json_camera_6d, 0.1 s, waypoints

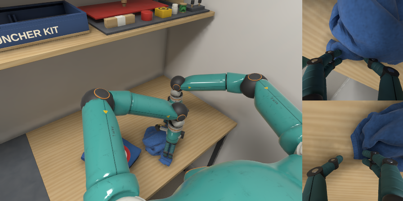R 116 103 975, -3 77 64, -73 42 -54, 47, tips 0 -33 145, 12 31 146, -12 31 146. L 91 220 832, -4 76 65, 37 -59 72, 52, tips 0 36 146, 12 -34 147, -12 -34 147. Base. Camera 738, 3 -76 -65
{"right": {"position": [0.116, 0.103, 0.975], "rotation": [0.682, 0.485, -0.547, -0.730, 0.420, -0.539], "gripper": 0.047, "thumb": [0.000, -0.033, 0.145], "index": [0.012, 0.031, 0.146], "middle": [-0.012, 0.031, 0.146]}, "left": {"position": [0.091, 0.220, 0.832], "rotation": [-0.926, -0.273, 0.260, 0.374, -0.591, 0.715], "gripper": 0.052, "thumb": [0.000, 0.036, 0.146], "index": [0.012, -0.034, 0.147], "middle": [-0.012, -0.034, 0.147]}, "base": [0.000, 0.000, 0.000]}

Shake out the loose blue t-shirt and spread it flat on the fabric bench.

{"right": {"position": [0.113, 0.120, 0.987], "rotation": [0.682, 0.486, -0.546, -0.730, 0.421, -0.538], "gripper": 0.047, "thumb": [0.000, -0.033, 0.145], "index": [0.012, 0.031, 0.146], "middle": [-0.012, 0.031, 0.146]}, "left": {"position": [0.090, 0.232, 0.842], "rotation": [-0.924, -0.276, 0.264, 0.380, -0.592, 0.711], "gripper": 0.053, "thumb": [0.000, 0.036, 0.146], "index": [0.012, -0.034, 0.147], "middle": [-0.012, -0.034, 0.147]}, "base": [0.000, 0.000, 0.000]}
